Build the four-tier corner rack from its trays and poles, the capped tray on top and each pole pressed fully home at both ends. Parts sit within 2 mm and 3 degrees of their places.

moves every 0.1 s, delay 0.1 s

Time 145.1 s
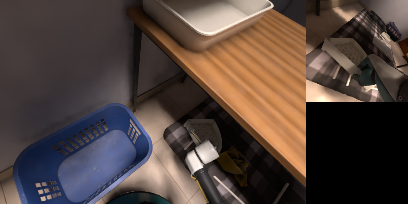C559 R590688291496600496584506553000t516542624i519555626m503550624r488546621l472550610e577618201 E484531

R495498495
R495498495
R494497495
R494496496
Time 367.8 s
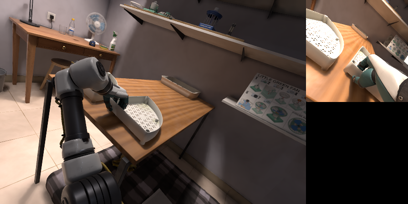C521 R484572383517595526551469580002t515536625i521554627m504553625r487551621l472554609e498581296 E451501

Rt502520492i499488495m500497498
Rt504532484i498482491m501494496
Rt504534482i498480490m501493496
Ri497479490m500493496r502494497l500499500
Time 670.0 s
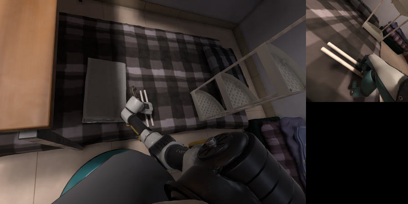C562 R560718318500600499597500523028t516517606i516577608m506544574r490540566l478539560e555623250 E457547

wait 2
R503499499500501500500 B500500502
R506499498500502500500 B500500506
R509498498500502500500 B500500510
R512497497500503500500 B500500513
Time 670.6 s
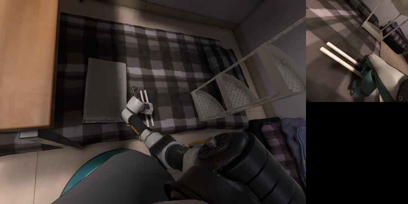C562 R562718318500600499598500521028t516517606i516577608m506544574r490540566l478539560e556623250 E457547

R516498496500503500500 B500500516
R518498495500504500500 B500500519
R519498494501504500500 B500500521
R520498494501505500500 B500500522
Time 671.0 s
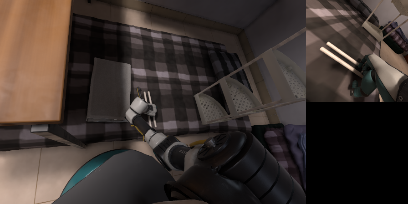C562 R569718316500600499599500516028t516517606i516577608m506544574r490540566l478539560e560622249 E457547

R521498493500505500500 B500500522
R520498494500504500500 B500500522
R519498494500504500500 B500500520
R516498493500504500500 B500500518
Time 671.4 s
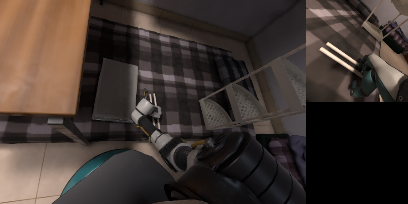C562 R577718314500600500599500510028t516517606i516577608m506544574r490540566l478539560e566621248 E457547

R514498494500503500500 B500500516
R511498495500502500500 B500500513
R509498497500502500500 B500500509
R505498498 B500500505
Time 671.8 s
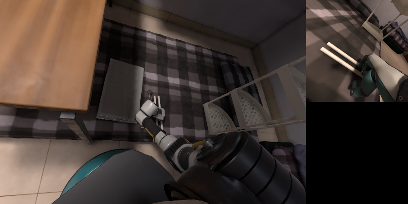C562 R582718312500600500600500506028t516517606i516577608m506544574r490540566l478539560e569620248 E457547

hold
hold
hold
R501503500
R501508499
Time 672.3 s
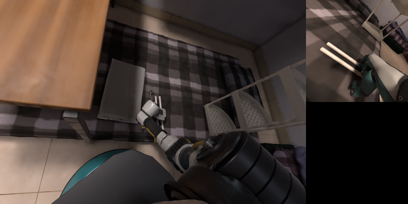C562 R583718311500600500600500505028t516517606i516577608m506544574r490540566l478539560e569620248 E457547

R500510499
R499508499
R498506500
R498504499
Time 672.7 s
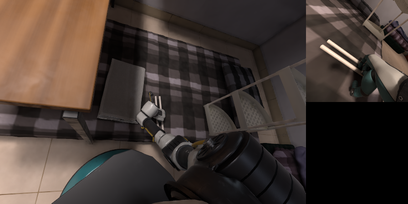C562 R583723311500600500600500505028t516517606i516577608m506544574r490540566l478539560e566621250 E457547

R496503499
R494503499i500499500
R493502498
R493501498
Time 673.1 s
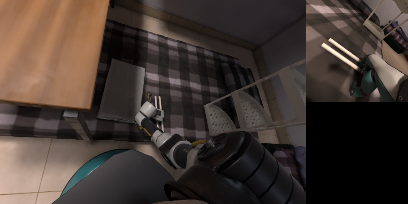C562 R581724312500600500600500505028t516517606i516577607m506544574r490540566l478539560e563621251 E457547

R493499498
R492498499
hold
R498498500
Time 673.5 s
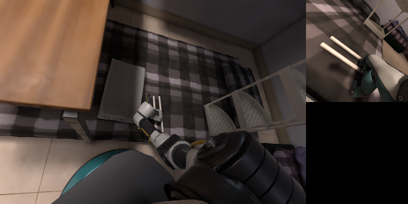C562 R578724311500600500600500505028t516517606i516577608m506544574r490540566l478539560e562621251 E457547

hold
hold
R503498500t501505500i501495500
R506498500
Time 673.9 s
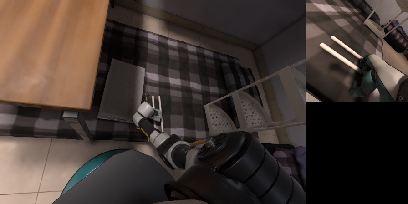C562 R578724311500600500600500505027t516518606i516576608m506544574r490540566l478539560e562621251 E457547

R508497500i501495500
R508497500i500495500
Rt500501500
R502499500t500499500i500498500
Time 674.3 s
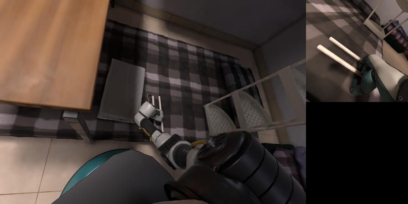C562 R581724311500600500600500505019t517522606i517569608m506544574r490540566l478539560e564621251 E457547

R500501500t500502499i501495498m500500499r500500499l500500499
R500502500t501503500i500499500m501500500r501500500l501500500
R500501499t500503499i500497499m500500499r500500499l501500499
Rt500502500i499502501m500500501r500500501l501500500
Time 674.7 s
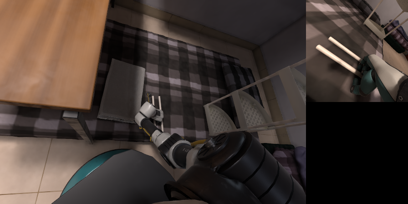C562 R582725311500600500600500505015t517524606i518566607m506544574r491540566l479539559e563621252 E457547

Ri499503501
Rt500501501i499504502
Rt501504501i500497502
hold
Rt501504500i501496501
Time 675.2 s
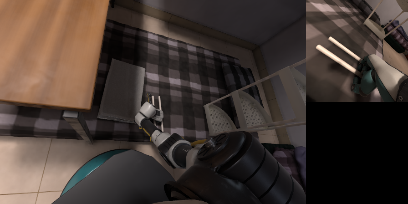C562 R582725311500600500600500505011t517528606i517565607m506544575r490540566l479539559e563621252 E457547

Rt500503500i500495501
Ri500495500
Rt500502500i500495500
Rt500503500i500495501
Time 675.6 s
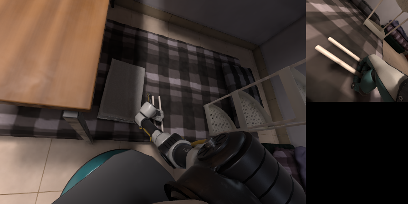C562 R582725311500600500600500505005t517532606i518560607m506544575r490540566l479539559e563621252 E457547

Rt500503500
Rt501502498i501497498m500500499r500500499
Rt501510494i502491494m500500497r500500497l500500498
R498501500t502517490i503485490l500500497
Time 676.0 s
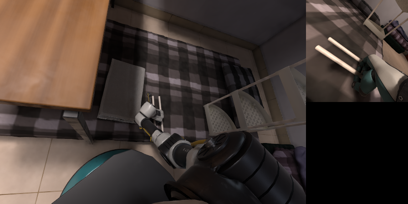C562 R582725311500600500600500505003t518533606i519558607m506544574r490540566l479539559e563621252 E457547

Rt502517490i503485491m500500497r500500497
Rt503518491i503484492m500500497r500500497l501500497
Rm500500497r500500497
R499499499m500500497r500500497l501501498
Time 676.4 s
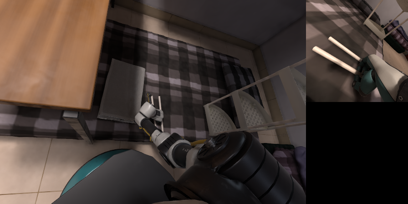C562 R582725311500600500600500505001t518535605i519557606m506544570r490540562l479539555e563621252 E457547

Rt502518490i503484491m500500497r500500497l500500498
hold
Rm500500498r500501498l501499501
Rl501499501
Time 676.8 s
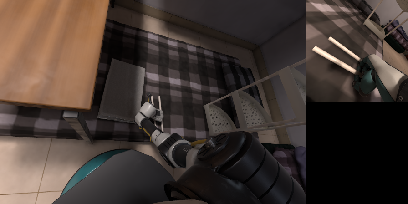C562 R582725311500600500600500505001t517535606i519557606m506544566r491540559l479539553e563621252 E457547

hold
Rt503518490m500500499
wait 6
R499493500
R499486500
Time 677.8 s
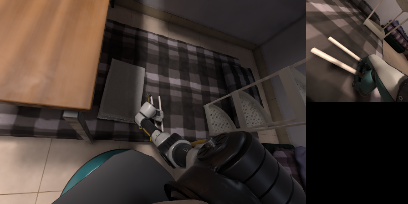C562 R582725311500600500600500505000t517535606i519557606m506544565r491541558l480538554e564621251 E457547

R501480500
R501477499
R501475499
R500476499
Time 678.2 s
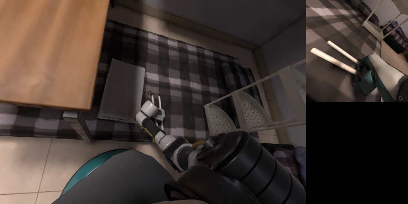C562 R582717311500600500600500505000t517535606i519557607m506544565r491541558l480538554e571620246 E457547

R500484500
hold
hold
hold
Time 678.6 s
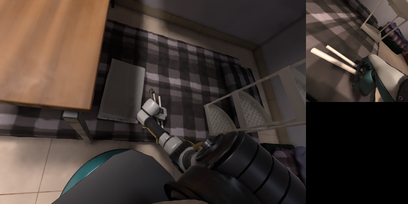C562 R582712311500600500600500505000t517535606i519557607m506544565r491541558l480538554e573619245 E457547

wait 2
R502494499498498498500
R504488498495496496500
R507482497492494493500
R509478496490492491500
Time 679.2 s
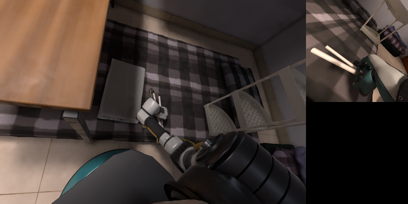C562 R583709310505600493599496510000t517535606i519557607m506544565r491541558l480538554e574618245 E457547

R510475496488491490500
R511472497486491490500
R512470498486491489500
R513470498486491489500
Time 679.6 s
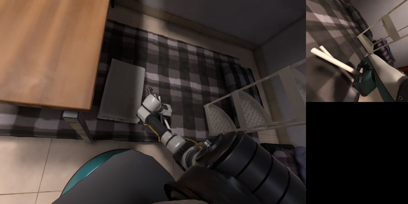C562 R589698308521595477596485525000t517535606i519557607m506544565r491541558l480538554e577617245 E457547

R514470499485492489500
R515470502485492489500
R515472506485492489500
R517475508485492489500
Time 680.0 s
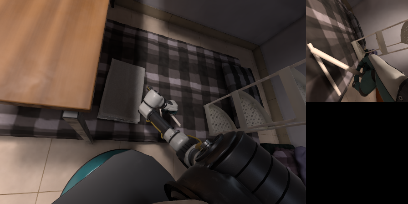C562 R595686308538584461589478540000t517535606i519557607m506544565r491541558l480538554e579616248 E457547

R520479510485492489500
R521484509486492490500
R520489507486492490500
R518493504485492491500
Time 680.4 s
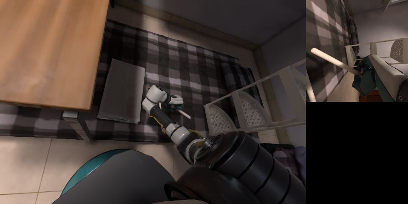C562 R604679312554567450580476555000t517535606i519557607m506544565r491541558l480538554e579615253 E457547

R514495501485493492500
R511496498486494493500
R507497496489495494500
R505497496492496496500
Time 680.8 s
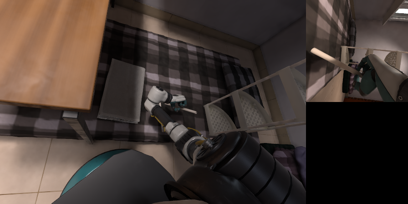C562 R610677311565550443573481566000t517535606i519557607m506544565r491541558l480538554e577616255 E457547

R502498498496498498500
R501498499
hold
hold
B500500499
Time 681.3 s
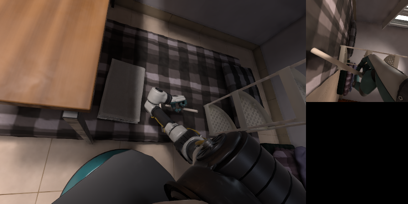C562 R610677311567547442571482568000t517535606i519557607m506544565r491541558l480538554e577616255 E457547

B500499493
B500497485
B500496476
B499495469
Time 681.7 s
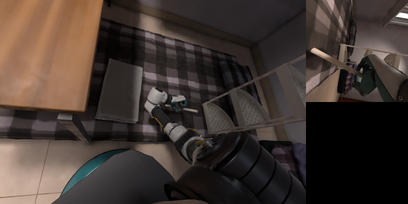C562 R610677311567547442571482568000t517535606i519557607m506544565r491541558l480538554e577616255 E457547

B499493461
B499492454
B499491447
B498490440
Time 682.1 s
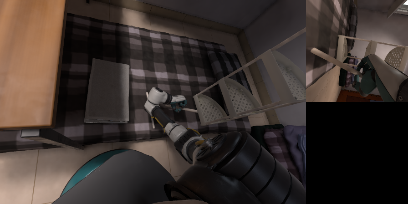C562 R610677311567547442571482568000t517535606i519557607m506544565r491541558l480538554e577616255 E457547

B498489434
B498488429
B498487426
B498486421
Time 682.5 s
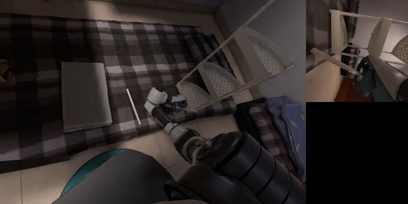C562 R610677311567547442571482568000t517535606i519557607m506544565r491541558l480538554e577616255 E457547

B498486419
B498486416
B497486414
B497486413
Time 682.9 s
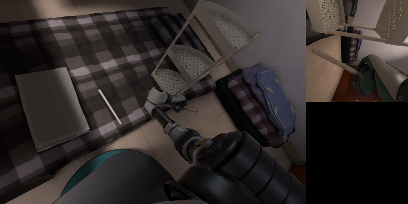C562 R610677311567547442571482568000t517535606i519557607m506544565r491541558l480538554e577616255 E457547

B497486415
B498486416
B498486416
B498486418
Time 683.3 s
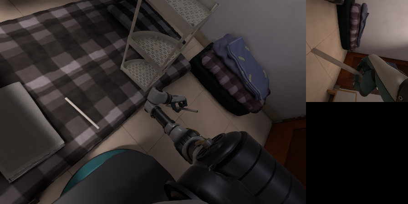C562 R610677311567547442571482568000t517535606i519557607m506544565r491541558l480538554e577616255 E457547

B498487422
B498487425
B498488431
B498489436
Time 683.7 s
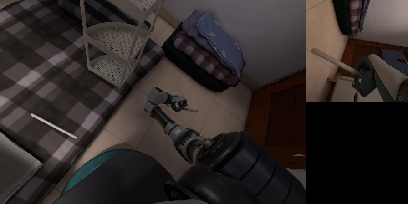C562 R610677311567547442571482568000t517535606i519557607m506544565r491541558l480538554e577616255 E457547

B499491442
B499491448
B499492455
B499493463
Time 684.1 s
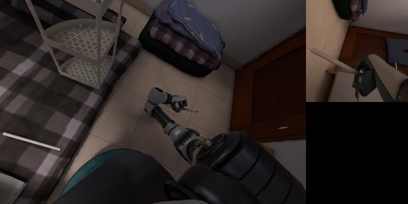C562 R610677311567547442571482568000t517535606i519557607m506544565r491541558l480538554e577616255 E457547

B499495470
B500497478
B500498486
hold
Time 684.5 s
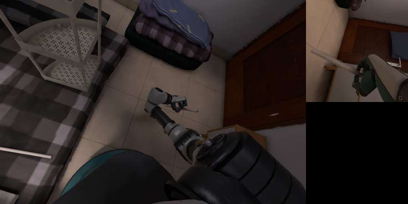C562 R610677311567547442571482568000t517535606i519557607m506544565r491541558l480538554e577616255 E457547

hold
hold
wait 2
E502493
E509470
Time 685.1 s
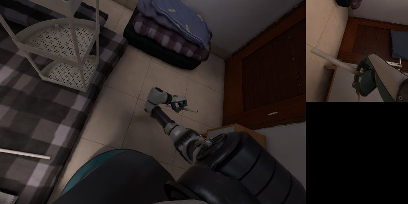C562 R610677310567547442571482568000t517535606i519557607m506544565r491541558l480538554e577616255 E457546

E519437
E530403
E537380
E540372
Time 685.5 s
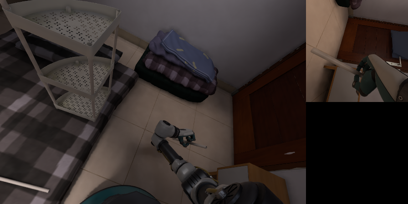C549 R619682294561547436577482561000t517535606i519557607m506544565r491541558l480538554e581621241 E463527

E537382
E528408
E517444
hold
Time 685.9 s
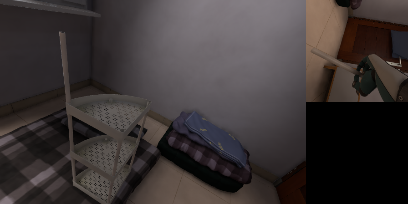C529 R629690274553547429584482551000t517535606i519557607m506544565r491541558l480538554e584629227 E470503

hold
hold
hold
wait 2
R494493507500499504500
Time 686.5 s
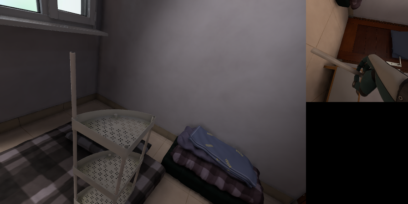C527 R629690273552547429585482550000t517535606i519557607m506544565r491541558l480538554e584629226 E471501

R488487517499497508500
R482479528499495512500
R478475534499493514500
R476470539499490515500
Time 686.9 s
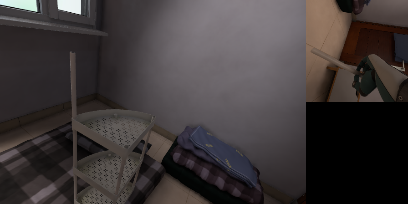C527 R624685281549553431584493554000t517535606i519557607m506544565r491541558l480538554e587628228 E471501

R475467541499488515500
R475464541500487515500
R475463540501486514500
R476462538501485512500
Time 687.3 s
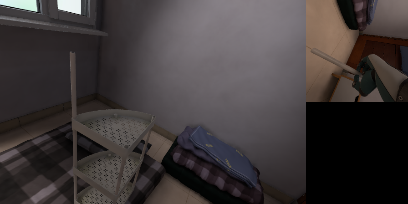C527 R614673298548563439573510568000t517535606i519557607m506544565r491541558l480538554e590625235 E471501

R477461538501484510500
R477459536501483509500
R478457536502482508500
R478456534502481508500
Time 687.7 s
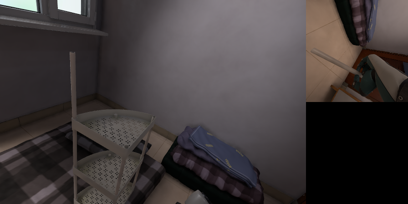C527 R605657315552571452552518583000t517535606i519557607m506544565r491541558l480538554e592622243 E471501

R479456533503481506500
R480455531503481505500
R480454531504481504500
R481451530504481503500
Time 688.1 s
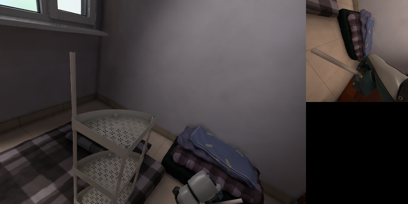C527 R596640329557577469526519595000t517535606i519557607m506544565r491541558l480538554e593617251 E471501

R482452529504481502500
R483451528505480501500
R483450527505480500500
R485449526506481499500
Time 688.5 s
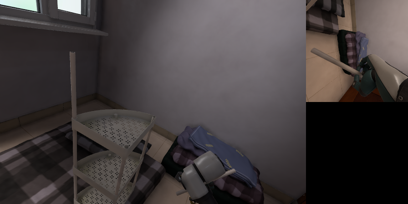C527 R589620343560579491498513599000t517535606i519557607m506544565r491541558l480538554e593612261 E471501

R486449525506481498500
R487449525506481498500
R488448525506481497500
R489448525507482497500
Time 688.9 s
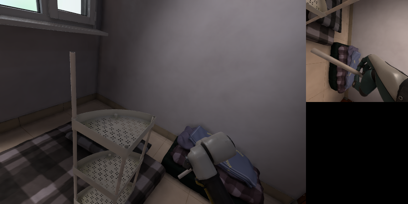C527 R584600355562577514472506596000t517535606i519557607m506544565r491541558l480538554e591605270 E471501

R489448525507482497500
R490449526507482497500
R489450527508481496500
R489452528508481496500
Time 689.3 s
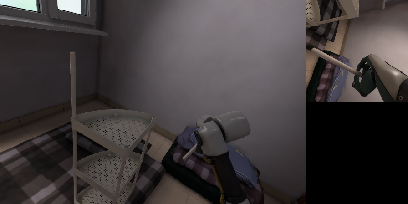C527 R580579367559572537448499585000t517535606i519557607m506544565r491541558l480538554e586598280 E471501

R487455529507481497500
R484458531507481497500
R480462531507480497500
R475467531506480498500
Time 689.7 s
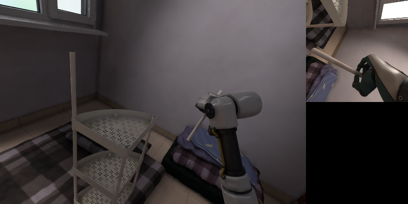C527 R573562380549565558427495568000t517535606i519557607m506544565r491541558l480538554e577589289 E471501

R470471530506480499500
R463476529506480499500
R458480527505480499500
R453483523504481499500
